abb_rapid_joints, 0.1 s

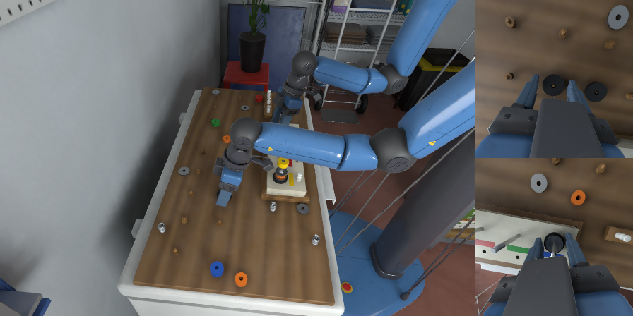R joints -14 -1 110 1 -95 -6, 460 -112 76, 22 8 -97, 36 -93 0, 45. L joints -4 20 76 -1 -82 4, 613 185 42, 24 0 -97, 1 -100 0, 58. Torso joints 775. Base. Camera 541 684 654, 5 -72 -69, -100 -10 2
T_ROB_R: MoveAbsJ [-14.4,-1.4,110.3,1.5,-95.1,-6.2], vmax, fine, tool0;
T_ROB_R: g_MoveTo 45.5;
T_ROB_L: MoveAbsJ [-3.8,20.4,75.8,-1.1,-82.3,4.1], vmax, fine, tool0;
T_ROB_L: g_MoveTo 58.0;
Set_torso [775.0];
Set_base [0.0,0.0,0.0];

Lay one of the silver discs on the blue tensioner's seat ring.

T_ROB_R: g_MoveTo 45.9;
T_ROB_L: g_MoveTo 37.0;
